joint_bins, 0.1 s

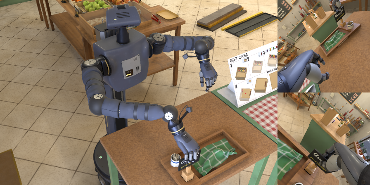R joints 97 28 -95 69 68 -59 46, 733 -147 166, 7 2 -100, 100 5 8, 0, tips 15 38 124, 20 54 126, 4 53 124, -13 49 122, -27 50 110. L joints 69 65 -47 128 73 -87 40, 465 234 203, 0 0 -100, -96 29 0, 17, tips 15 -24 124, 15 -69 125, 7 -43 74, -10 -40 66, -21 -39 59. Torso joints 650. Base. Camera 1248 -795 1169, -63 47 -62, 61 79 -3

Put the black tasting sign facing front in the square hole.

127 128 128 128 127 129 128 0 128 128 128 128 128 128 128 128 128 128 128 128 128 128 128 128 128 128 128 128 128 128 46 128 128 128 128 128 128 128 128 128 128 128 128 128 128 128 128 128 128 128
